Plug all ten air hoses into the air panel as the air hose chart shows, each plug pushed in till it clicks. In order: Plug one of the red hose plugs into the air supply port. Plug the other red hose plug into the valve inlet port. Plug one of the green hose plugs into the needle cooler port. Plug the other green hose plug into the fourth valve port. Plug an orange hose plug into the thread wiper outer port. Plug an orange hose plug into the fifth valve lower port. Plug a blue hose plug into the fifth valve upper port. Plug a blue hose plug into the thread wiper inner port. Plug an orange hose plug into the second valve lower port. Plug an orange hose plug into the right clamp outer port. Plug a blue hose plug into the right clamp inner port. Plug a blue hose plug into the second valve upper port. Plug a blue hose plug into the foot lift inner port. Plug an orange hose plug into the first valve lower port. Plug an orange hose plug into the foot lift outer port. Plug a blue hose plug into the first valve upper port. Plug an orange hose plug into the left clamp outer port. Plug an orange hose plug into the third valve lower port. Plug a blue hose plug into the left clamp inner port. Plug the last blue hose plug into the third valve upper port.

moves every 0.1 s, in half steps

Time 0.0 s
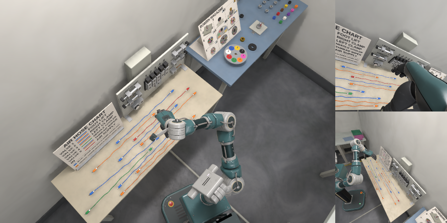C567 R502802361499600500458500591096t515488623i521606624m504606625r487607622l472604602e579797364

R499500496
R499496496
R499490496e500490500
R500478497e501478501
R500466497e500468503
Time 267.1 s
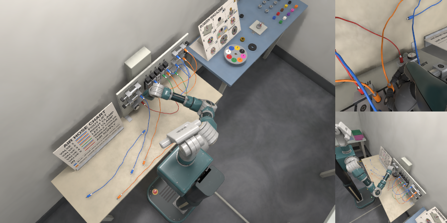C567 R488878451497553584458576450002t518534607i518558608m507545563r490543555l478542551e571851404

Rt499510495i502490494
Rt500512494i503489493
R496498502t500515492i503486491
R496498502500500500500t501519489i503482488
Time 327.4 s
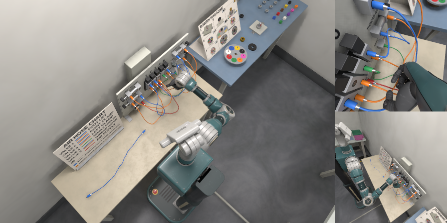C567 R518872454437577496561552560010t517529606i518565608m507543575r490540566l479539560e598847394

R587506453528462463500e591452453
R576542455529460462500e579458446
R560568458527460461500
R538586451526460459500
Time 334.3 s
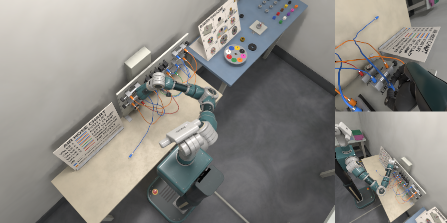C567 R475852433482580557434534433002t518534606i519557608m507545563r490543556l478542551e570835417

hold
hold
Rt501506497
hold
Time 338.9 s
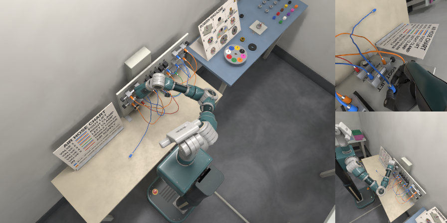C567 R472853436478576561432532435004t517533607i518561608m507544574r490540566l479539560e570837416

Rt500497500i501495500
Ri500495500
Rt500502498i500497498l500500499
Rt501511495i501492494m500500498r500501498l500500498
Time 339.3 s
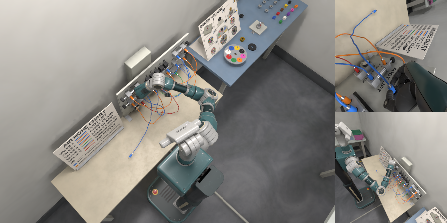C567 R472853436478577560432532434004t517531607i518556608m507544574r490540566l479539560e570837416

Rt502518491i503486490m500500497r500500497l501500497
R501498498496500495500t502518490i503485489
R499496497492500490500t503519490i504482489m500500497r500500497l501501497
R498496499494498491500m500500497r500500497
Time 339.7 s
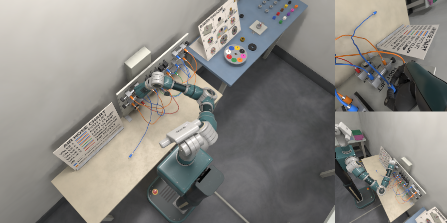C567 R472853436480579558433532433001t518534606i519557608m507544571r490540563l479539557e568837417

R496496500t501514492i502485491m500500497l501500497
R493498503498498499500t501511494i502489493m500500497r500500497l500500498
R490498508t501513493i503487492m500500497l500500498
R488498511t501515492i503485491m500500497r500501497l500500498
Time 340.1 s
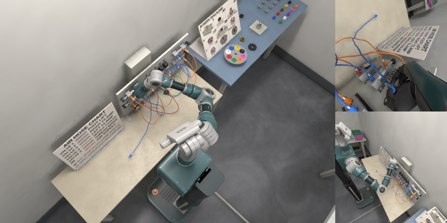C567 R472853436481581556435532431001t519534606i518557608m507544567r490540559l479539554e566836417

R488496511502500501500t501517491i504484489m500500497l500501498
R489496510t499518490i504482488m500500497
Rm500501498r499501498
Rl500501499
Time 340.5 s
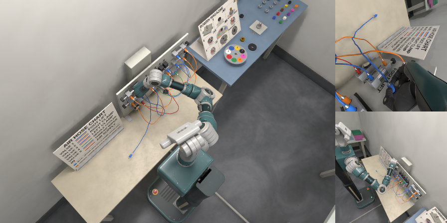C567 R471853436481581556435533431001t521534606i519557608m507544563r490541557l479540552e565836417

Rm500501499r499501499
Rt499514493i503486491
R494498506t499505498i501495498
Rt500499500i500501500m500499501l500499501
R497498505502502501500t500498500
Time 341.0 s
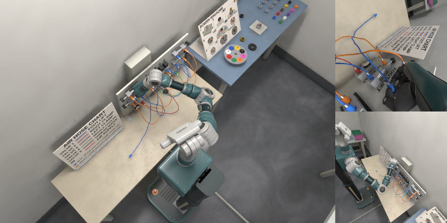C567 R470852437481581556435533431002t521534606i519557608m507544563r490542556l478541551e565836418

R500498500t500497501i500502500
R503498495t500497500i500502500r500499500
R505498492500502500500t499495500i499507500m500500501r500499502l501500501
R506494490t498497500m500499506l501499503
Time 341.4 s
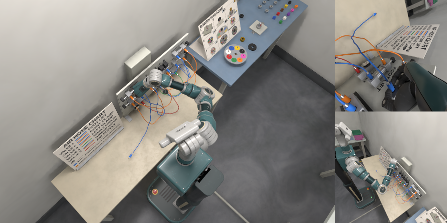C567 R471853437482580556434533432009t521529606i518562608m507544564r490541558l478540552e566836418

R506490487t497499500m500499507r500499506l501499505
R507480481i500501500m500499507r500499504
R512472470m500501505
R513458454498506499500t499501500r500500502l500500502
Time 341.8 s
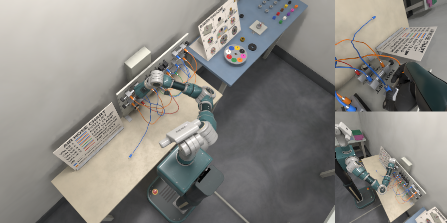C567 R473848433482581556434532432010t518529606i518565608m507543572r490540562l479539557e567835418

R510448435495516497500m499501502
R497450415489528495500r500500502l500500502
R485466400484540495500r500500502
R476502392481546497500m500500501r500500502
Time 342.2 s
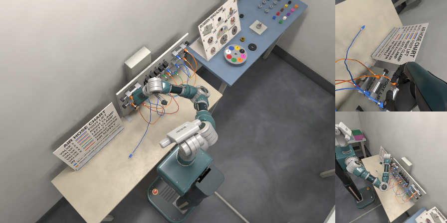C567 R472840415496585552421529446010t518530606i518565608m506544574r490540565l478539559e558835419

R471538392479550499500e445530482
R470570398476552501500e462542471
R471584404476552504500e473558457
R472594406474550507500e486574439
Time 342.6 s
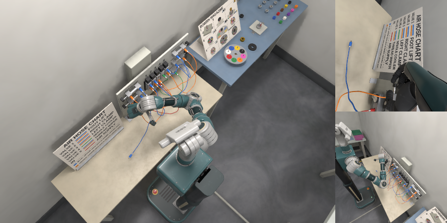C567 R467855394511593536406521473009t518530606i518565608m506544574r490540566l478539559e548843413

R472596409472550511500e498578428
R472596414469550516500e513578420
R474594415468548517500
R474592417467546519500
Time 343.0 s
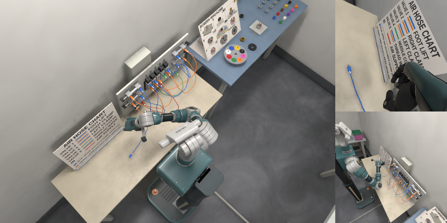C567 R462874376509599510400509503009t518530606i518565608m506544574r490540566l478539559e549859397

R475590420466546521500
R477588424464544522500
R481588429462542523500
R487592442460540522500
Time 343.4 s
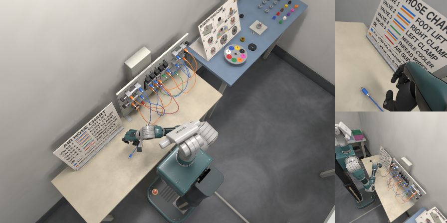C567 R457892360494598482406500533009t518530606i518565608m506544574r490540566l478539559e559870377

R495596456460538522500
R504594474460536522500
R513588491463534521500
R515568502470526517500
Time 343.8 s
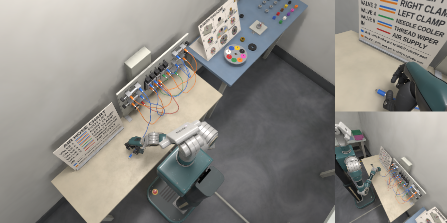C567 R457910354474588460416500555009t518530606i518565608m506544574r490540566l478539559e572873362

R514546509481518512500
R507522507490510505500
hold
R498500499
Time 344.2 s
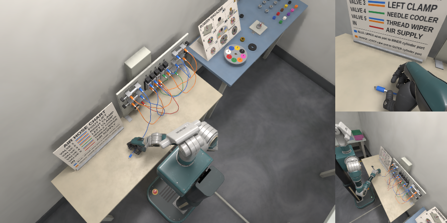C567 R459915355468584456420501560009t518530606i518565608m506544574r490540566l478539559e576873359

hold
hold
hold
R493512489504500498500
R485526479507500497500
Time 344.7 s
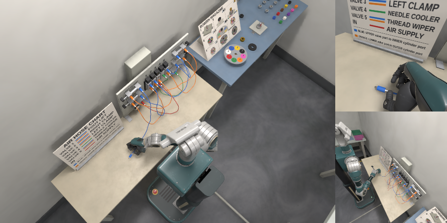C567 R458916354469585457420501560009t518530606i518565608m506544574r490540566l478539559e576873358

R479534473508498495500
R483534475506498494500
R489532484504500498500
R495530492
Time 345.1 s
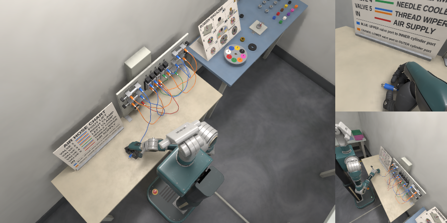C567 R455923350471587460419501559009t518530606i518565608m506544574r490540566l478539559e571875353

R499520497
hold
hold
Ri499500501
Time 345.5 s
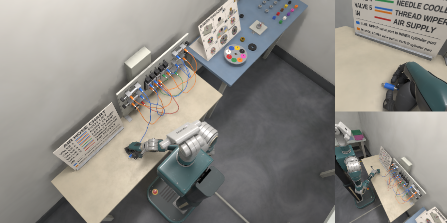C567 R454924350471587460419500559009t518530606i518564607m506544574r490540566l478539559e571875352

Rt499502501i499498501
R500508496t500504501i500496501
R499506494i500495500
Rt500504500
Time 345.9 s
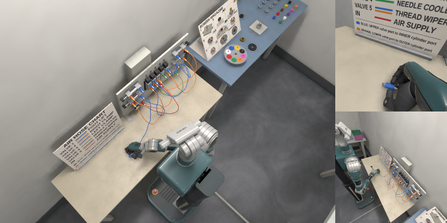C567 R454924350471587460419500559004t518533606i518561608m506544574r490540566l478539559e571875352

Ri500495500
Rt499502500
Rt499499499i500498499
Rt500506497i501493497m500500498r500501498l501500499
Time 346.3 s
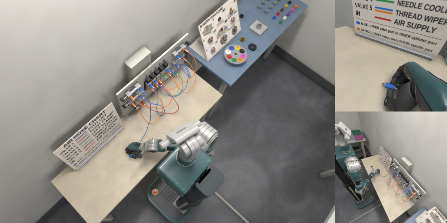C567 R454924350471587460419500559002t518534606i518559607m506544574r490540566l478539559e570875352

Rt501512493i503488493m500500497r500500497l501500497
R504500498t501514493i503487493m500500497
R503494499m500500497r500500497
R503480502i500487493m500500497r500500497l501501498
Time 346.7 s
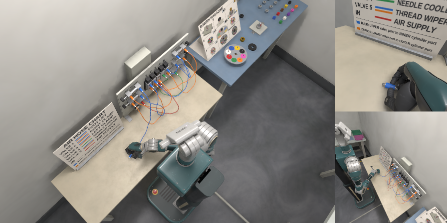C567 R455923350471587460419500559000t518535605i519557607m506544570r490540562l479539556e571875352

R504460505t501509496i502491496m500500497l501501498
R512438510t500505498i501494498m500500497r500500497l500501498
R524422518500502500500m500500497l500500498e524492525
R542416534499504502500m500500497r500501497l500500498
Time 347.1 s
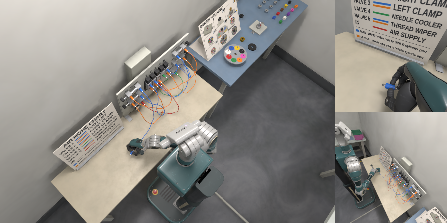C567 R458910353470587461420500560001t517535606i518557608m506544567r490540559l479540554e574874355

R561420553497508505500t501507496i501493496m500500497l500501498
R579432569496514507500t502509495i502491495m500500497
R591446577494518510500t502510495i502490494m500501498r500501499l500501499
R599456584493522512500t501511494i502489494r500501499l500501499
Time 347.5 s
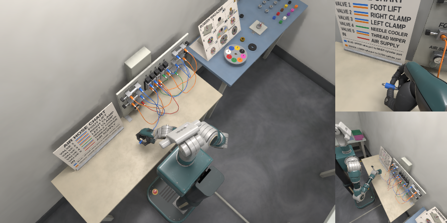C567 R474897368461584461427498568001t518535606i519557607m506544563r490541557l478541552e590867362

R601462588490526515500t501513493i502488493m500501499
R601464588488532516500i503487492r500501499
R599468586484538518500t502515492r499501499
R599468586480542516500i500486492
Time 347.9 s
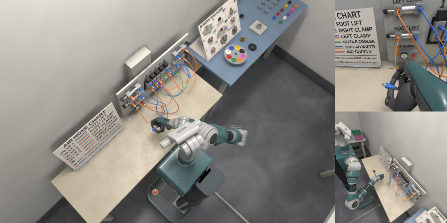C567 R494889387443574464445498584001t517535606i519557607m506545563r490542556l478542551e612851362

R600470589478544517500
R600470589475548513500
R600472589471552508500
R595472589470554502500e531458465
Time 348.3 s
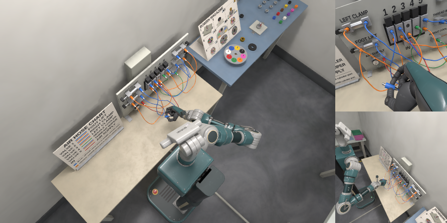C567 R514882406427564474476512596001t517535606i519557608m506545563r489542556l478542551e625837356

R590472590470554495500
R582472592470554488500
R569472596470554483500
R543474601473552478500e476524560
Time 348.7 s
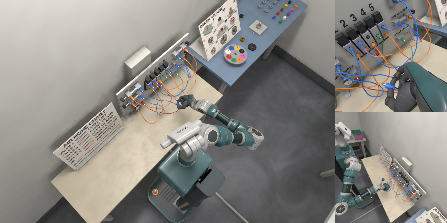C567 R530876426425566488513532594001t517535606i519557608m506545563r489542556l478542551e627835354

R512474605477550473500e462524609
R475476600480548471500e444516649
R447478592482546472500e430492674
R436480575487538475500e427470667
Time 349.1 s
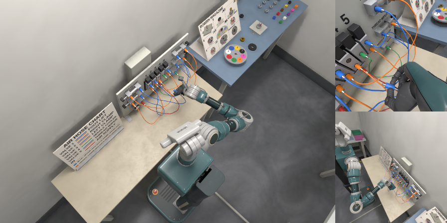C567 R524872446436577500548539579001t518535606i519557608m506545563r489542556l478542551e616837381

R436484559494528480500
R441488545496522483500
R440488542496518488500e413508573
R438488541496514491500t502513493i503488493r500501500e414514557
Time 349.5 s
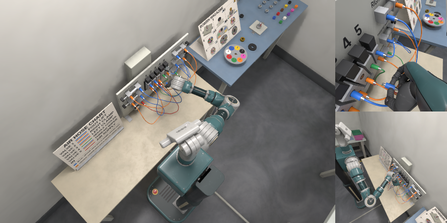C567 R512870456446584506563535569001t518535606i518557608m506545563r489542556l478542551e599835403

R446492537499508494500t502509496i502492496e426516538
R463496524499504497500t501507496i501493496r500501499l500500499
R484498511t501507497i501494497
R494496501
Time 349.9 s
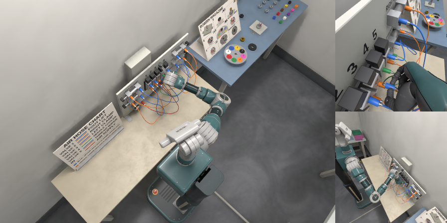C567 R505870461448585507566535567001t518535606i518557608m506545563r490543555l478542550e588838409

hold
hold
hold
R493498503502502501500
R487498509503506502500
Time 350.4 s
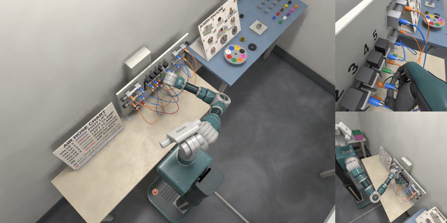C567 R505870461448585508566535567001t518535606i518557608m506545563r490543555l478542550e587838409

R487498509
R491498506
R491498506500502500500
R490498505500504500500
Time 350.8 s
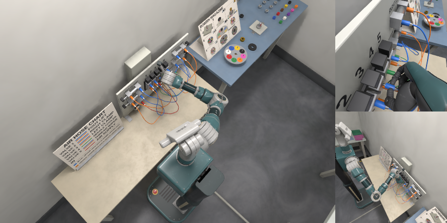C567 R502869464447584510567534565001t518535606i518557608m506545563r490543555l478542550e584839409

R491498504
R494498501502502501500t502509496i502492496r500500501l501500501
Rt502510495i502491495
Rt502511495i502489494
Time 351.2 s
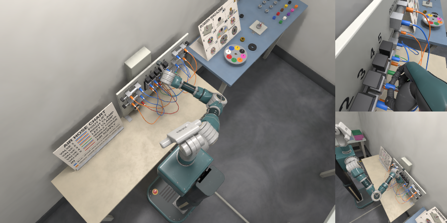C567 R502869464447584511569534564001t517535606i519557608m506545563r490543556l478542551e583840410

Rt503513494i502488493
R496498500t503516491i503485491
R494498501500504500500t504519489i504483489
R493498503500508500500
